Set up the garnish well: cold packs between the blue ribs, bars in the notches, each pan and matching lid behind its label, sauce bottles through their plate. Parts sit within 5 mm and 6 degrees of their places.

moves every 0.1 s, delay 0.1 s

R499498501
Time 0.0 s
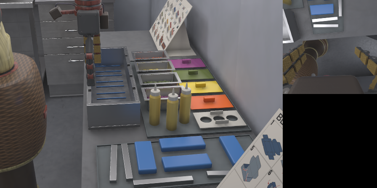C527 R472597479499600501509501400132e399475532

B503499500
B511496500
B519493500
B522492500
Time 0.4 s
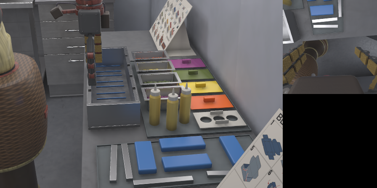C527 R473597478500600501509501400132e401475532

B517493500
hold
hold
R491495503
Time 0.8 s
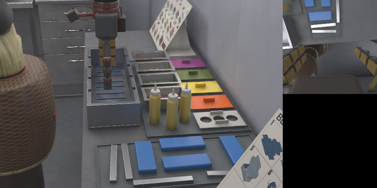C527 R482598476498600501509501400132e407475530

hold
hold
hold
hold
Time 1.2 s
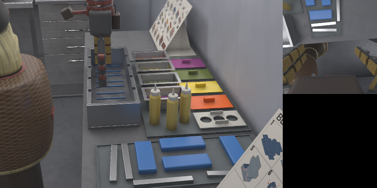C527 R479597477499600501509501400132e407475530

hold
hold
hold
R501504503500505500460
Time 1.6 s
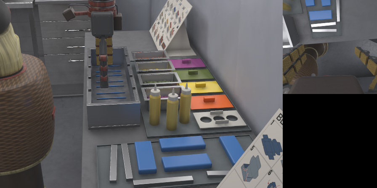C527 R480597477499600501509501400132e407475530

R506510505500510500460
R510517508500515500460
R511519509500518500500
R511521510500520499500
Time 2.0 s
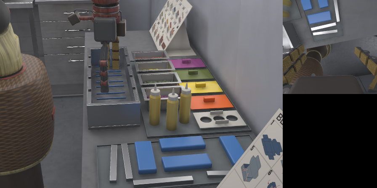C527 R483603478499600501493501400131e410476529

R511522510500520499460
R511522510500521499460
R511522509500521499460
R511522510500520499462
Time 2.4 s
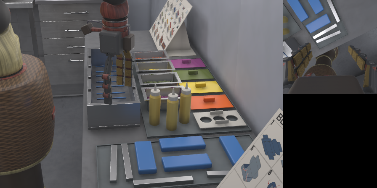C527 R488612482499600501465500406100e416479527

R511523510500520499500
R511523510500521499500
R511523510500521499500
R512523510500520500500
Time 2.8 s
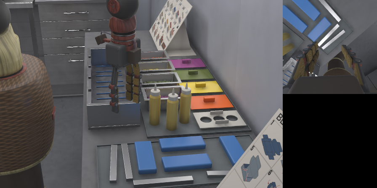C527 R493622486500600501439500421066e423483525

R511524510500520500500
R512524510500520499500
R511525510500521499500
R511525510500521499500
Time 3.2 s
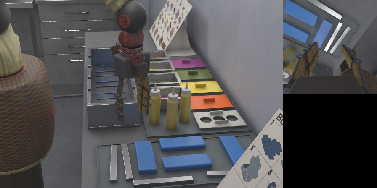C527 R498632489499600501419500441066e431488523

R511526510500521499500
R512527510500520499500
R511528509500520499500
R510529509500519500500
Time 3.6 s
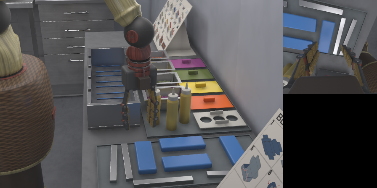C527 R503644493500600501406500467066e439494522

R510529508499518499500
R507527507499514499500
R504522505500509499500
R501511503
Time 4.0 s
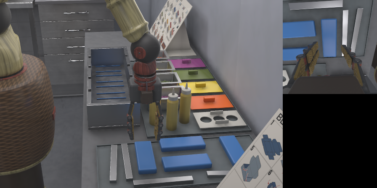C527 R507656496499600500401499489066e447502521

hold
R498498501
hold
hold
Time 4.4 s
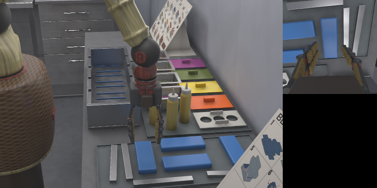C527 R507658496500600500400500491066e449504520

hold
hold
R498497502
hold
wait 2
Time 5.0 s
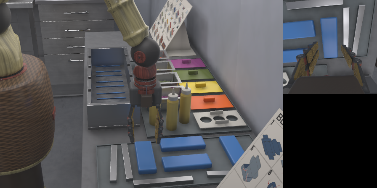C527 R507658496500600500400500491066e449503521

hold
R499507495
R499517491499499500500
R499527492
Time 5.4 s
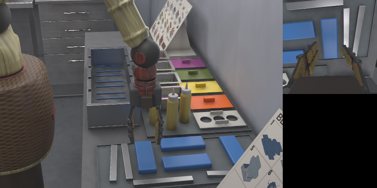C527 R507660495500600500400500491066e449504520

R501529496
R499524500
R499516501
R499506501
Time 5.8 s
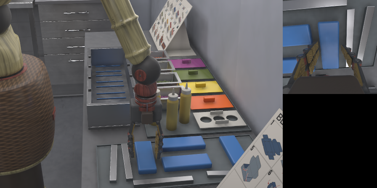C527 R507671493499600500401499490066e455512517

R498501501
hold
hold
hold
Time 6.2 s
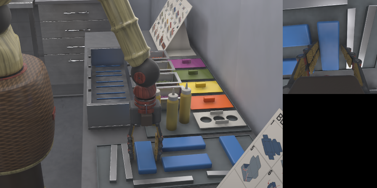C527 R507672493500600499401500490066e455513516

R499499501500500500484
hold
R499498501
hold
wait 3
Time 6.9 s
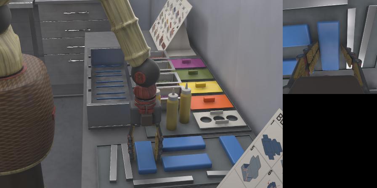C527 R507672493500600500401500490066e455513516

hold
hold
hold
hold
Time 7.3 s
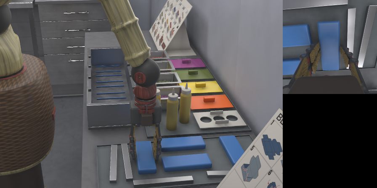C527 R507672493500600500401500490056e455513516

R499498501500500500493
R499491501500500500504
R499478501
R498462505500497499500
R494450513500494500500
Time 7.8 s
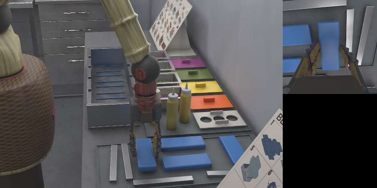C527 R507668493500600500401500490055e454511517

R489449524500489500500
R487454534500484500500
R486464540500480501500
R486471542500479501500
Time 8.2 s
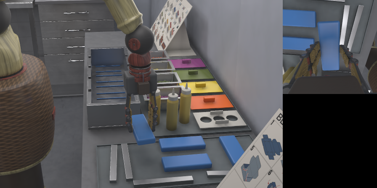C527 R503649503501600499404501472055e443497525

R485476542501479501500
R484479542501479501500
R484481542501479501500
R484483542500479500500
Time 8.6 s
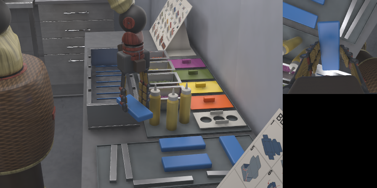C527 R497640520500600499416500446055e434489535

R485485542500479500500
R484486542500479500500
R485488542501479501500
R485489542501479501500
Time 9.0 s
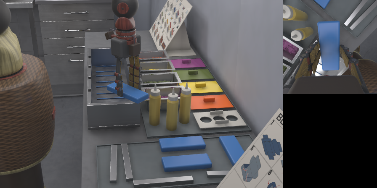C527 R491635536501600499435499424055e426484544

R485491541501479501500
R484492541501479500500
R484493541501479500500
R484494541501479500500
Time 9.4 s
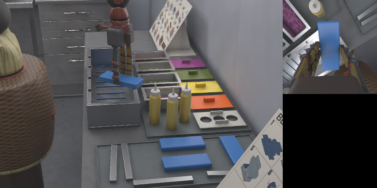C527 R485632553501600499460499409055e419480551

R485496541501479501500
R485499541501479501500
R486502541501479500500
R486506539501479500500
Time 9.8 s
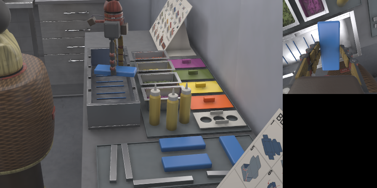C527 R479631569500600499487499401055e415479556

R487512533501482500500
R490518523501488500500
R494518513501493500500
R498514505
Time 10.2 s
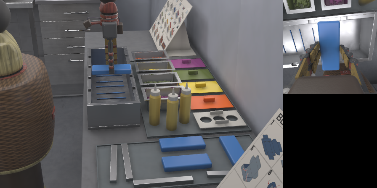C527 R474637581501600499509499400055e416481562

R499509500
R499506499
R499503499500500500500
hold
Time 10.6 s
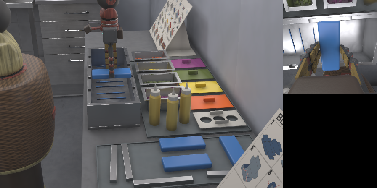C527 R474641582500600500510500401055e420483564

hold
R499498499
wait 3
R499498498
R499498497
hold
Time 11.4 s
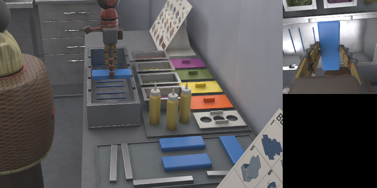C527 R474642582500600500510500401055e421483564

hold
hold
R498508496500499500500
R497519494500498500500
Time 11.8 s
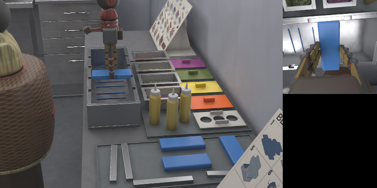C527 R474642582500600500511500401055e421483564

R497529495
R499532498e530519509
R499534499e532522510
R498534499e531523510
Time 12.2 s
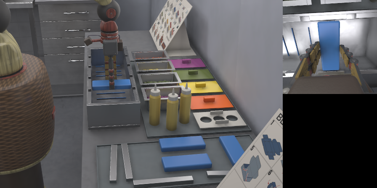C527 R474654580500600499512500401055e429489566

R498532499
R498528499
R498521499
R499513499
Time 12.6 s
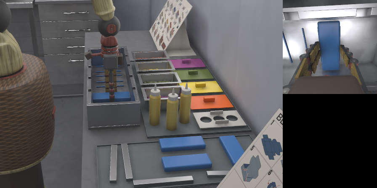C527 R473667580500600499512499401055e440498570

R500505499
hold
hold
R499499499500500500510
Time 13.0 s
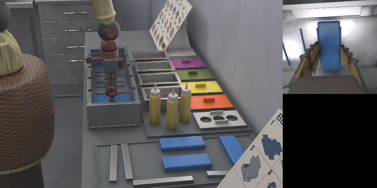C527 R474670580500600500512500401055e443501570

hold
hold
hold
hold
hold
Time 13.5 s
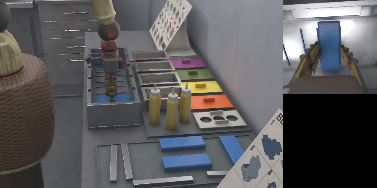C527 R474670580500600500512500401057e443501570

hold
hold
R499496499
R499486499
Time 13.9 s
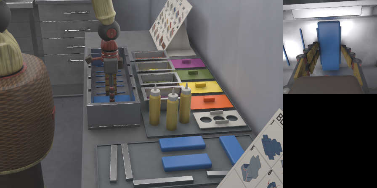C527 R474670580500600500512500401066e443501571

R499473498
R502459495
R505450489
R512450480
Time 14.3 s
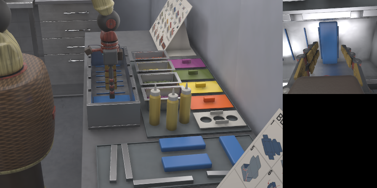C527 R474659580500600500512500401066e436494568

R518455470500500500500
R524464462
R527471458
R529477455
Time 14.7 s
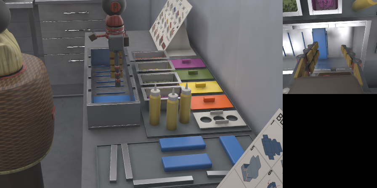C527 R482642568501600501512501401066e426485559

R529481453499499500500
R530485452
R530488451
R531491450
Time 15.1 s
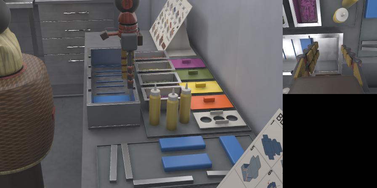C527 R494636550500600501513501401066e427484551

R531494450
R531497450
R531499451
R530502451
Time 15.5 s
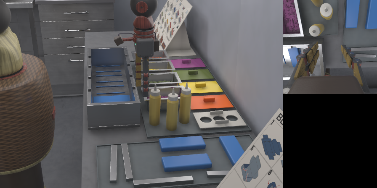C527 R507634531500600501513501401066e434487542

R530505452
R530507452
R530510453498499500500
R529513454
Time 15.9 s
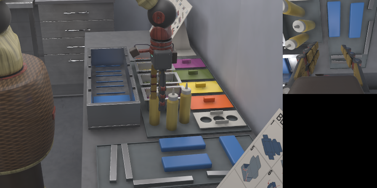C527 R520636512500600501513501401066e444494533

R529517455
R527522457
R525528461
R520534469
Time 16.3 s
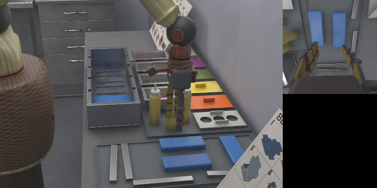C527 R531644494499600500514500401066e454505523

R514536478
R507532489
R503523496
R500512500
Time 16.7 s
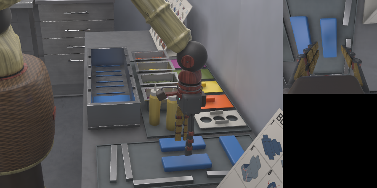C527 R537658486499600500514500401066e463518516

hold
R499499501500500499500
hold
hold
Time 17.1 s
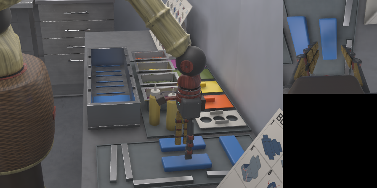C527 R537660486500600500514500401066e464520516

R503506502
R506515503
R505523504
R502524502
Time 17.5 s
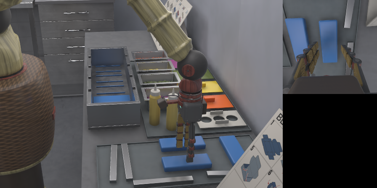C527 R539665486500600500514500401066e466523515

R499519501
R498513501
R498505501
hold
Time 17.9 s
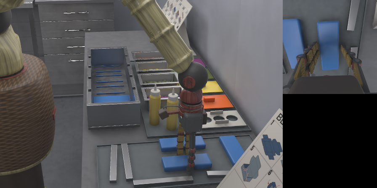C527 R539672487500600500514500401066e468528515

R499498501
hold
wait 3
R498498503
hold
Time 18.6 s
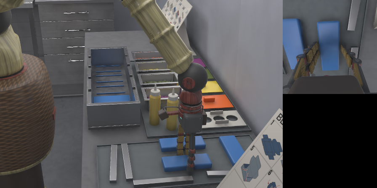C527 R539673487500600500514500401066e469529515

hold
hold
R499498501500499500484
hold
R499498501500500500500
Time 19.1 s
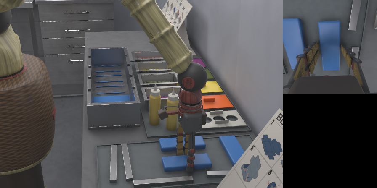C527 R539673487500600500515500401066e469529515

hold
hold
hold
hold
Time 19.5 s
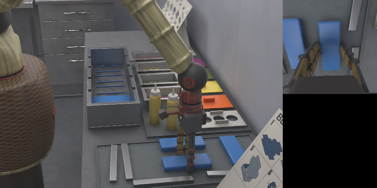C527 R539673487500600500515500401056e469529515

hold
R499496501500500500493
R498485501500500500504
R498470502
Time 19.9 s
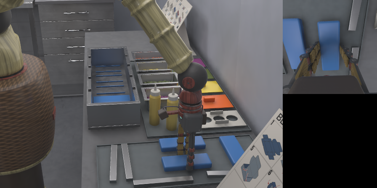C527 R539673487500600500515500401055e469529515

R496452506
R493443512
R488441520
R484445527
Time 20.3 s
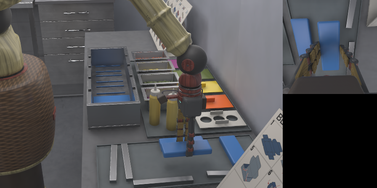C527 R538657489500600500515500401055e463517518

R480452535
R478458540
R475465545
R473470548
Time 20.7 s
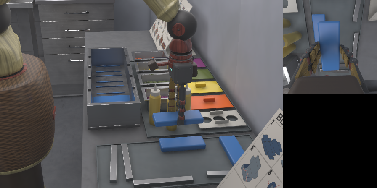C527 R531638502501600500515499401055e452502527

R471476551
R471480552
R471484553
R470487553
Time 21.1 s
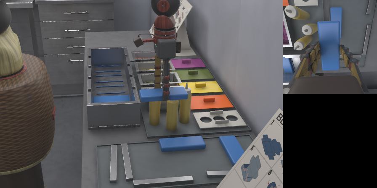C527 R520628521501600499515499401055e440491538

R469490553
R469492553
R469495554
R469497554
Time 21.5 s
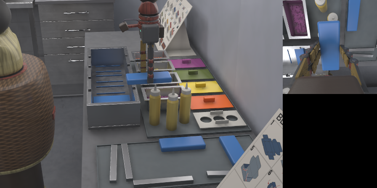C527 R508625542500600499515499401055e429484547

R470499554
R470499553
R470501553
R469502553
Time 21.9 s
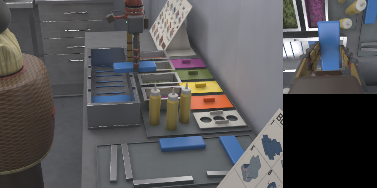C527 R496624563500600499515498401055e421481555

R469504553
R470505553502500500500
R470508553
R471511552
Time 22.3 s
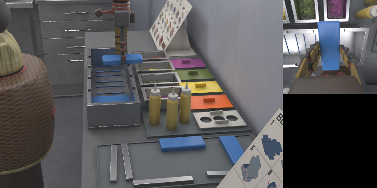C527 R484626584501600498515498401055e415480562

R471518548
R475523543
R482526530
R490525517
